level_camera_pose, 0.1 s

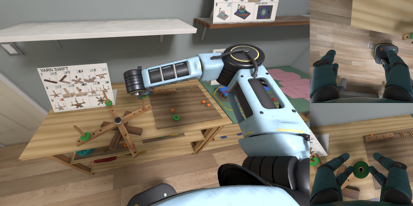R -66 364 437, 0 73 68, 100 0 1, 52, tips 19 -34 131, 19 34 131, -19 25 132, -19 -27 132. L -611 310 105, 0 100 0, 94 0 33, 112, tips 19 66 131, 19 -66 131, -19 -66 131, -19 66 131. Base. Head -19 46. Camera 592, 0 73 69, 100 0 0
R484591359500573568600500501052t500500500i500500500m500500500r500500500 L347577276500600500594500533112t500500500i500500500m500500500r500500500 B500500500 E500500

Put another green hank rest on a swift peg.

R483594359500573568600500501052m500484496r500516496
